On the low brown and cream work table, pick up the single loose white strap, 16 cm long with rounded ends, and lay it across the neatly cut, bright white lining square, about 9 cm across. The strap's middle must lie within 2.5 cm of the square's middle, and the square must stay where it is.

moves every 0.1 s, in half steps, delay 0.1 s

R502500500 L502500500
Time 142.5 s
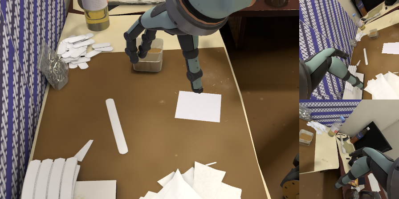C543 R552580456500600500428500569081t513490603i518589604m503590605e630548483 L504575345500600500572500431081t513510603i518411604m503411605e567496284

Lm500501500
Li498500500m500516499
Li497500500m500537488
Li496500500m501547468
Li497500500m502536463
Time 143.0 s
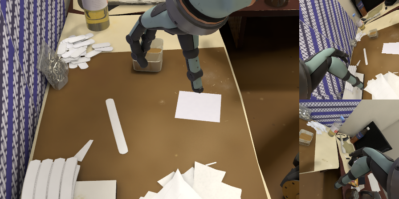C543 R553580456500600500428500569081t513490603i518589604m503590605e630548483 L505575345500600500572500431074t513510603i516411604m503437600e567496284

Li498500500m501517472
hold
Lm500502494
Li500501500m500500496
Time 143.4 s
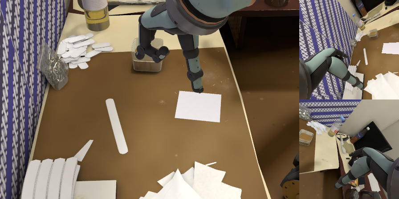C543 R553580456500600500428500569081t513490603i518589604m503590605e630548483 L505575345500600500572500431061t513511603i513411604m505464565e567496284

L494504512500492500500t500494501i500506501
L480510530500480500500t500491499i499510497
L468516548500472500500t500488495i500514490
L458524562500470502500t500487488i500513487
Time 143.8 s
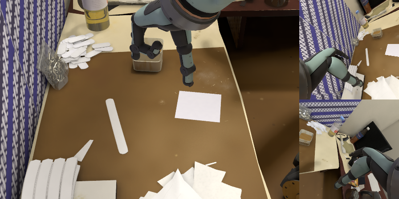C543 R553580456500600500428500569081t513490603i518589604m503590605e630548483 L501576350501600500579500438049t513503604i513420604m505463563e567503285

L452536570500470502500t500488488i500510490
L452546572500470500500t500489491i500510495
L454554568500472500500t500490496i500503499
L458564562500472502500t500498499i501504500
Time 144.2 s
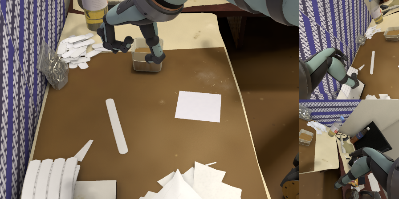C543 R552580456500600500428500569081t513490603i518589604m503590605e629548483 L491585365501600500591500458027t513488591i513435592m505463563e561527298

L464574556500470502500t500496500i500502500
L470582548500470502500t500496499i501506498m500500499
L476590538500472500500t500499500i500501500m501500500
L482596530500472500500t501498499i501505499m500500499
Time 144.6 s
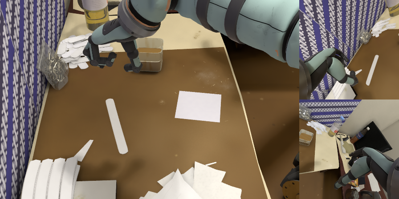C543 R553580456500600500428500569081t513490603i518589604m503590605e630548483 L482602377500600500598500479020t513483591i514439591m505463562e557546317

L486598522500470502500t501491497i501510496m500500498
L490600516500470502500t500499500i500501500m500501500
L496594510500470502500t500502501i499495502m500500501
L498582502498470502500
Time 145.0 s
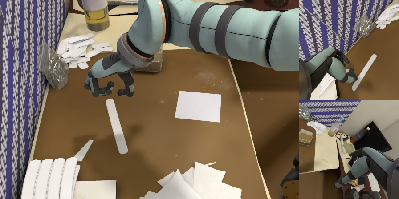C543 R553580456500600500428500569081t513490603i518589604m503590605e630548483 L479623382500600500600500502013t514479590i515444590m505464561e558556336

L500562498498472500500i499496501
L502544498500472500500t500501500i500499500
L502526496500478502500
L504514496
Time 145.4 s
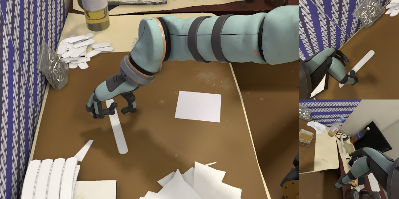C543 R553580456500600500428500569081t513490603i518589604m503590605e630548483 L479636383500600500597500523020t513483591i514438592m505463562e558559350

L502506498500498500500
hold
hold
hold
